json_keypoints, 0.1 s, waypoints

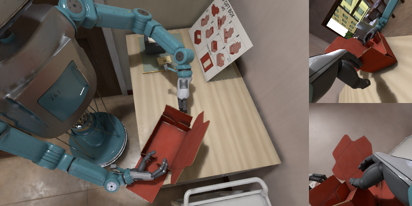R 553 -44 897, 21 98 3, 95 -21 23, 42, tips 25 23 124, 21 80 125, 6 80 125. L 562 214 945, 26 -15 -95, -32 92 -24, 47, tips 15 -16 125, 21 -78 125, 4 -78 126. Base. Camera 596 -182 1704, -19 41 -89, 91 42 1
{"right": {"points": [528.2, -161.4, 893.5, 523.9, -37.6, 890.2, 582.8, -50.7, 904.6], "thumb": [25.1, 23.0, 124.1], "index": [21.1, 79.5, 125.1], "middle": [5.7, 80.4, 124.9]}, "left": {"points": [531.2, 232.0, 1059.2, 551.5, 244.5, 936.9, 573.2, 182.6, 952.8], "thumb": [15.5, -15.6, 124.7], "index": [20.5, -78.0, 125.4], "middle": [4.4, -78.1, 125.6]}, "base": [0.0, 0.0, 0.000]}

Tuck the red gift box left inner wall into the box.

{"right": {"points": [524.6, -162.2, 882.5, 516.2, -37.4, 878.5, 583.6, -52.5, 894.2], "thumb": [15.3, 14.1, 123.8], "index": [21.0, 79.7, 125.1], "middle": [4.1, 79.7, 124.9]}, "left": {"points": [534.2, 211.4, 1066.7, 554.4, 229.9, 945.1, 574.1, 166.8, 957.4], "thumb": [15.4, -15.9, 124.7], "index": [20.6, -78.6, 125.4], "middle": [4.4, -78.8, 125.6]}, "base": [0.1, 0.1, 0.000]}
